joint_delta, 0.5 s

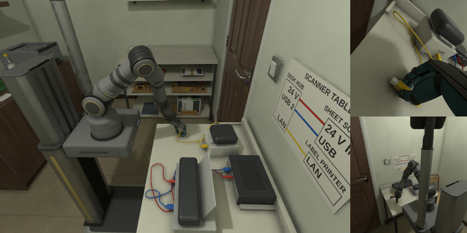R joints 4 45 35 130 67 -45 -28, 396 143 796, -5 12 -99, 91 -41 -10, 8, tips 13 29 104, 20 50 105, 5 50 105. Torso joints 579. Base. Camera 409 -645 1494, -4 81 -59, 100 3 -2

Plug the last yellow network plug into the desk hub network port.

R520413531526588530435492t502519493i498490497m500491496 B500500500
